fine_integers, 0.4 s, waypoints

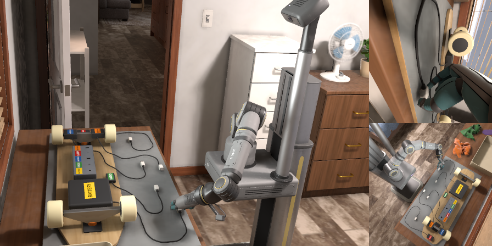R 401 318 27, 0 -71 -71, 100 -1 0, 15, tips 12 20 105, 12 59 105, 5 36 62. Base. Camera 768 1495 842, -27 -88 -38, -96 26 8
40103,31785,2702,17692,17499,-7293,1521,1248,1994,10453,1232,5900,10533,509,3649,6217,0,0,0

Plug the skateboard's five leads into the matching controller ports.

40151,31927,2451,17692,17500,-7292,383,1258,2757,10443,1347,5043,10538,501,3668,6294,9,-16,1
